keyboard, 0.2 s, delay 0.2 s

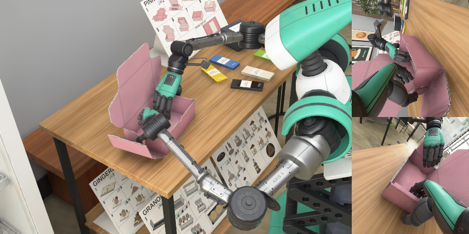R -76 1023 1339, -5 100 2, -47 -1 -88, 60, tips 15 9 124, 21 83 126, 4 85 125, -12 85 122, -27 87 109. L -165 976 1162, -60 73 32, -43 4 -90, 35, tips 15 -22 124, 21 -72 126, 4 -72 125, -12 -72 121, -28 -74 109. Base. Camera 1040, -4 62 79, 100 6 0

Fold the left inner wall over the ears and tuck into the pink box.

R> z8 index -1 1 -1 L> d2 r22 s5 l4 z9 thumb 0 1 0 index 0 -3 -1 middle 0 -1 0 ring 0 -1 0 little 0 -1 0
